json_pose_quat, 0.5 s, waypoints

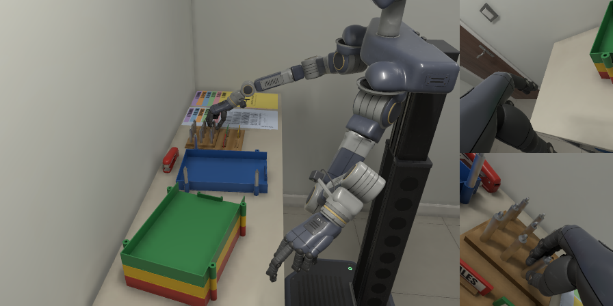R 614 -375 52, 20 4 -98, 96 19 21, 6, tips 15 36 124, 24 55 125, 6 59 125, -10 40 63, -21 39 56. L 304 600 222, 14 10 -99, -81 -56 -17, 96, tips 15 12 123, 24 -103 125, 6 -106 125, -10 -40 66, -21 -39 59. Base. Camera 383 1202 868, 9 -85 -52, -99 -10 0
{"right": {"position": [0.614, -0.375, 0.052], "rotation": [0.066, 0.630, 0.770, 0.081], "gripper": 0.006, "thumb": [0.015, 0.036, 0.124], "index": [0.024, 0.055, 0.125], "middle": [0.006, 0.059, 0.125], "ring": [-0.010, 0.040, 0.063], "little": [-0.021, 0.039, 0.056]}, "left": {"position": [0.304, 0.600, 0.222], "rotation": [0.076, -0.883, 0.461, -0.040], "gripper": 0.096, "thumb": [0.015, 0.012, 0.123], "index": [0.024, -0.103, 0.125], "middle": [0.006, -0.106, 0.125], "ring": [-0.010, -0.040, 0.066], "little": [-0.021, -0.039, 0.059]}, "base": [0.000, 0.000, 0.000]}

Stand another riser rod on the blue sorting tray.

{"right": {"position": [0.602, -0.365, 0.126], "rotation": [0.062, 0.589, 0.801, 0.084], "gripper": 0.000, "thumb": [0.016, 0.046, 0.121], "index": [0.022, 0.049, 0.124], "middle": [0.005, 0.053, 0.123], "ring": [-0.010, 0.040, 0.058], "little": [-0.021, 0.040, 0.053]}, "left": {"thumb": [0.015, 0.012, 0.124], "index": [0.024, -0.106, 0.124], "middle": [0.006, -0.107, 0.125], "little": [-0.021, -0.039, 0.060]}}
